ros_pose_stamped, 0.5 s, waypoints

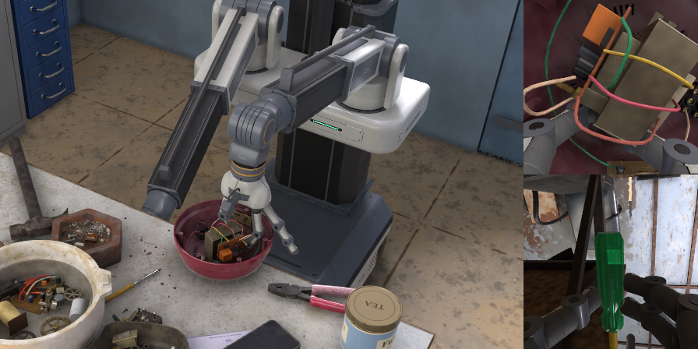R 730 197 666, 16 99 1, -99 16 0, 14, tips 0 -15 144, 12 17 146, -12 15 146. L 728 203 804, 3 -1 -100, -1 -100 1, 39, tips 0 2 142, 12 -7 145, -12 -102 130. Camera 1684 701 1753, -72 -35 -60, -48 88 6
right_pose: {position: {x: 0.7302, y: 0.1972, z: 0.6660}, orientation: {x: -0.457, y: 0.533, z: 0.460, w: 0.543}}
right_gripper: {position: 0.0139}
right_thumb: {thumb_x: 0.0000, thumb_y: -0.0153, thumb_z: 0.1442}
right_index: {index_x: 0.0115, index_y: 0.0167, index_z: 0.1463}
right_middle: {middle_x: -0.0115, middle_y: 0.0148, middle_z: 0.1460}
left_pose: {position: {x: 0.7284, y: 0.2029, z: 0.8041}, orientation: {x: 1.000, y: -0.005, z: 0.014, w: 0.006}}
left_gripper: {position: 0.0388}
left_thumb: {thumb_x: 0.0000, thumb_y: 0.0015, thumb_z: 0.1415}
left_index: {index_x: 0.0115, index_y: -0.0071, index_z: 0.1448}
left_middle: {middle_x: -0.0115, middle_y: -0.1017, middle_z: 0.1298}

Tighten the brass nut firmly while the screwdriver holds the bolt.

right_pose: {position: {x: 0.7295, y: 0.1974, z: 0.6665}, orientation: {x: -0.457, y: 0.531, z: 0.462, w: 0.543}}
right_gripper: {position: 0.0003}
right_thumb: {thumb_x: 0.0000, thumb_y: 0.0046, thumb_z: 0.1353}
right_index: {index_x: 0.0115, index_y: -0.0016, index_z: 0.1390}
right_middle: {middle_x: -0.0115, middle_y: -0.0006, middle_z: 0.1394}
left_pose: {position: {x: 0.7271, y: 0.2037, z: 0.8120}, orientation: {x: 1.000, y: -0.010, z: 0.012, w: 0.007}}
left_gripper: {position: 0.0211}
left_thumb: {thumb_x: 0.0000, thumb_y: -0.0037, thumb_z: 0.1377}
left_index: {index_x: 0.0115, index_y: 0.0019, index_z: 0.1416}
left_middle: {middle_x: -0.0115, middle_y: -0.1009, middle_z: 0.1294}
